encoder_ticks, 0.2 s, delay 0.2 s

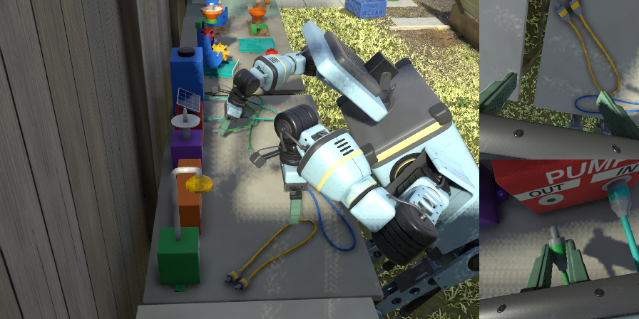R joints 137 66 -101 106 78 -69 42, 588 -374 851, 43 0 -90, 0 -100 0, 19. L joints 160 61 -89 106 117 -115 51, 430 336 1055, 0 0 -100, 0 -100 0, 110. Torso joints 280. Base. Camera 583 1312 1802, -3 -84 -54, -100 4 0
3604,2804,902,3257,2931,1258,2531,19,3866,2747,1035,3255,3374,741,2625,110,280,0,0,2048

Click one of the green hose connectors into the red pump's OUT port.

3591,2762,913,3176,2948,1266,2491,0,3866,2748,1035,3255,3374,741,2626,110,280,0,0,2048
